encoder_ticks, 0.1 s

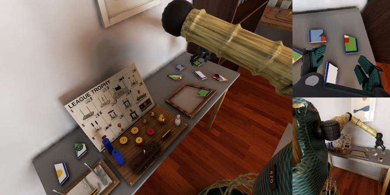R joints 105 7 -62 108 -68 48 -78, 540 -784 71, 27 -31 -91, -75 -66 0, 92. Torso joints 665. Camera 421 223 755, 35 -58 -74, -90 -44 -8
3246,2129,1347,3277,1275,2598,1156,92,665

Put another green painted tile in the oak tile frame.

3222,2182,1330,3183,1215,2646,1090,93,665
